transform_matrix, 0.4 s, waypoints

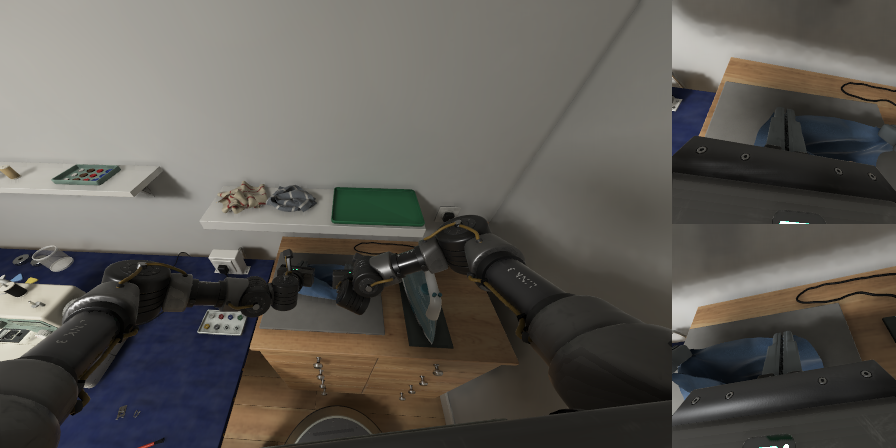R 580 -91 969, 82 -6 -56, -8 -100 0, 2. L 607 68 970, 81 -18 -56, -22 -98 -1, 2. Base. Head -5 45. Camera 131 -7 1645, 70 -6 -71, -9 -100 0
right matrix: 0.561 -0.078 0.824 0.580 -0.043 -0.997 -0.065 -0.091 0.827 0.001 -0.563 0.969; gripper: 0.002
left matrix: 0.544 -0.220 0.810 0.607 -0.131 -0.976 -0.176 0.068 0.829 -0.010 -0.559 0.970; gripper: 0.002
base: 0.000 0.000 0.000
head: -0.087 0.787

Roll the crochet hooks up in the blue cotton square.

right matrix: 0.579 -0.079 0.811 0.609 -0.045 -0.997 -0.065 -0.095 0.814 0.001 -0.581 0.948; gripper: 0.003
left matrix: 0.561 -0.219 0.799 0.636 -0.131 -0.976 -0.175 0.064 0.818 -0.007 -0.576 0.948; gripper: 0.003
